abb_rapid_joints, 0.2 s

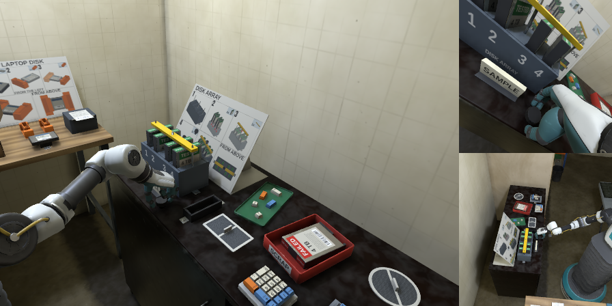R joints 4 33 95 12 -66 37, 459 -464 26, 0 0 -100, 86 -51 0, 41, tips 15 19 124, 24 76 125, 6 76 125, -10 40 66, -21 39 60. Torso joints 380. Base. Camera -210 -887 638, 84 26 -48, 32 -95 6
MoveAbsJ [3.6,33.0,95.0,12.0,-66.0,36.6], vmax, fine, tool0;
g_MoveTo 41.5;
Set_thumb [15.2,19.2,124.4];
Set_index [23.7,75.6,125.3];
Set_middle [6.3,75.7,125.2];
Set_ring [-9.8,40.3,66.2];
Set_little [-21.2,38.8,59.7];
Set_torso [380.5];
Set_base [0.0,0.0,0.0];

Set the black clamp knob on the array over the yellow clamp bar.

MoveAbsJ [3.6,33.0,95.0,11.9,-66.0,36.6], vmax, fine, tool0;
g_MoveTo 35.9;
Set_thumb [15.2,23.8,124.4];
Set_index [23.6,70.6,125.3];
Set_middle [6.3,70.7,125.2];
Set_ring [-9.8,40.4,66.4];
Set_little [-21.2,38.8,59.6];
